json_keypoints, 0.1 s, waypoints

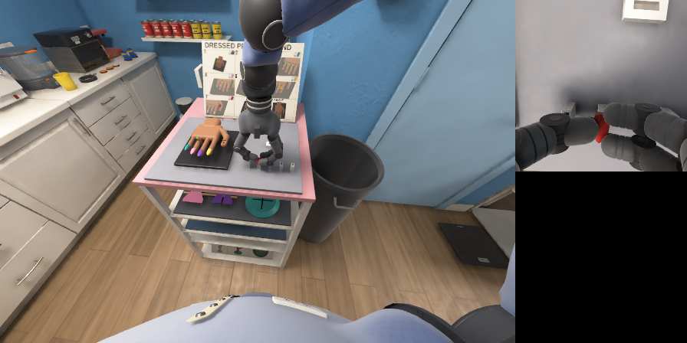R 529 9 46, 0 0 -100, -8 -100 0, 3, tips 0 -14 158, 15 11 161, -15 11 161. Camera 135 -1 430, 67 2 -74, 3 -100 0
{"arm": {"points": [528.3, 8.8, 166.4, 529.6, 20.2, 46.4, 527.7, -2.6, 46.4], "thumb": [0.0, -14.2, 158.4], "index": [15.2, 11.2, 160.6], "middle": [-15.2, 11.2, 160.6]}}

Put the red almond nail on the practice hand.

{"arm": {"points": [518.5, 13.2, 203.8, 532.8, 30.6, 85.6, 531.2, 10.7, 84.1], "thumb": [0.0, -11.1, 156.7], "index": [15.2, 6.1, 157.9], "middle": [-15.2, 7.3, 158.5]}}
